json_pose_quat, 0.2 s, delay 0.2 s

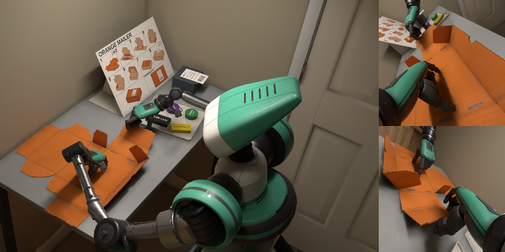R 575 -220 850, 19 25 -95, 58 75 32, 27, tips 16 18 107, 16 76 108, 6 44 74, -10 40 66, -21 39 59. L 567 38 814, 0 -1 -100, -5 100 -1, 67, tips 18 10 123, 14 -101 125, 6 -44 73, -10 -41 65, -21 -40 58. Base. Camera -243 1056 2158, 32 -70 -64, -86 -50 12
{"right": {"position": [0.575, -0.220, 0.850], "rotation": [0.049, 0.320, 0.934, 0.153], "gripper": 0.027, "thumb": [0.016, 0.018, 0.107], "index": [0.016, 0.076, 0.108], "middle": [0.006, 0.044, 0.074], "ring": [-0.010, 0.040, 0.066], "little": [-0.021, 0.039, 0.059]}, "left": {"position": [0.567, 0.038, 0.814], "rotation": [0.000, -0.025, 1.000, -0.004], "gripper": 0.067, "thumb": [0.018, 0.010, 0.123], "index": [0.014, -0.101, 0.125], "middle": [0.006, -0.044, 0.073], "ring": [-0.010, -0.041, 0.065], "little": [-0.021, -0.040, 0.058]}, "base": [0.000, 0.000, 0.000]}

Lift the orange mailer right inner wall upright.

{"right": {"position": [0.568, -0.186, 0.893], "rotation": [0.049, 0.207, 0.950, 0.230], "thumb": [0.016, 0.017, 0.107], "little": [-0.022, 0.039, 0.060]}, "left": {"position": [0.567, 0.040, 0.796], "rotation": [-0.006, -0.020, 1.000, -0.008], "gripper": 0.052, "thumb": [0.015, 0.003, 0.124], "index": [0.015, -0.096, 0.126], "little": [-0.021, -0.039, 0.058]}}
